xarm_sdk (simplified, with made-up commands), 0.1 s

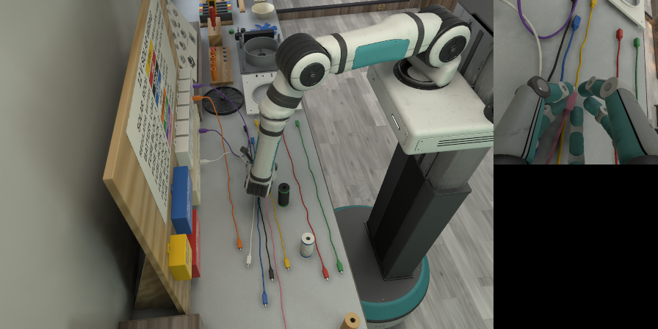R 484 -77 47, -13 -78 -61, -91 34 -24, 23, tips 0 -19 147, 18 -6 146, 11 15 147, -11 18 148, -19 -8 148. Base. Camera 561 767 1059, -1 -65 -76, -100 8 -5
arm.set_servo_cartesian([484.3, -77.0, 47.2, -158.3, -48.6, -127.4])
arm.set_gripper_position(124)
arm.move_thumb(0.0, -18.9, 146.6)
arm.move_index(17.9, -5.7, 146.1)
arm.move_middle(11.0, 15.0, 146.9)
arm.move_ring(-11.2, 18.0, 147.7)
arm.move_little(-19.1, -7.5, 148.0)
base.move(0.0, 0.0, 0.0)

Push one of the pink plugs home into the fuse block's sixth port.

arm.set_servo_cartesian([484.2, -77.1, 75.4, -158.4, -48.7, -127.5])
arm.set_gripper_position(107)
arm.move_thumb(0.0, -19.5, 146.6)
arm.move_index(18.1, -5.8, 146.1)
arm.move_middle(11.0, 15.1, 146.9)
arm.move_ring(-10.2, 12.0, 145.7)
arm.move_little(-16.1, -2.5, 146.0)
base.move(0.2, 0.0, 0.0)
